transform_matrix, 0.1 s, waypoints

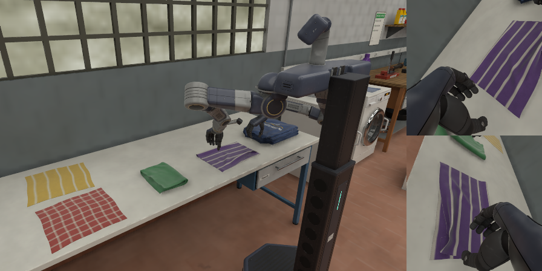R 460 -159 921, 5 0 -100, 43 90 2, 40, tips 15 20 124, 21 75 125, 4 75 125, -13 75 121, -27 77 109. L 435 180 963, 3 -1 -100, -91 42 -3, 44, tips 15 -17 124, 21 -76 125, 4 -76 125, -12 -77 122, -28 -78 109. Base. Camera -591 1082 1611, 72 -57 -40, -62 -79 0
right matrix: -0.902 0.429 0.051 0.460 0.429 0.903 -0.003 -0.159 -0.047 0.019 -0.999 0.921; gripper: 0.040; thumb: 0.015 0.020 0.124; index: 0.021 0.075 0.125; middle: 0.004 0.075 0.125; ring: -0.013 0.075 0.121; little: -0.027 0.077 0.109
left matrix: -0.416 -0.909 0.032 0.435 -0.909 0.416 -0.009 0.180 -0.005 -0.033 -0.999 0.963; gripper: 0.044; thumb: 0.015 -0.017 0.124; index: 0.021 -0.076 0.125; middle: 0.004 -0.076 0.125; ring: -0.012 -0.077 0.122; little: -0.028 -0.078 0.109
base: 0.000 0.000 0.000

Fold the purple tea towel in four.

right matrix: -0.829 0.558 0.047 0.459 0.558 0.830 -0.002 -0.156 -0.040 0.024 -0.999 0.915; gripper: 0.036; thumb: 0.015 0.025 0.124; index: 0.021 0.073 0.125; middle: 0.004 0.074 0.125; little: -0.027 0.076 0.109
left matrix: -0.413 -0.910 0.032 0.435 -0.911 0.413 -0.012 0.180 -0.003 -0.034 -0.999 0.963; little: -0.028 -0.079 0.109
